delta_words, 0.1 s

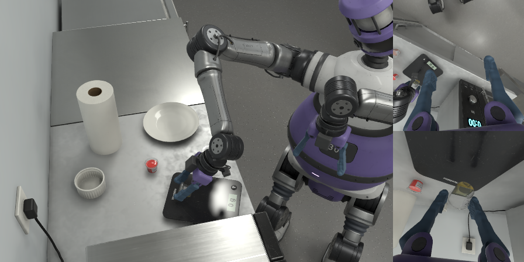R -42 970 700, -59 81 -4, 1 -4 -100, 44. L 310 791 658, 0 100 0, 85 0 -53, 100. Camera 1050, 0 72 69, 100 0 0

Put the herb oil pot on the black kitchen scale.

R right 34 down 10 away 12 tipaway 2 cw 4 close 2 L right 0
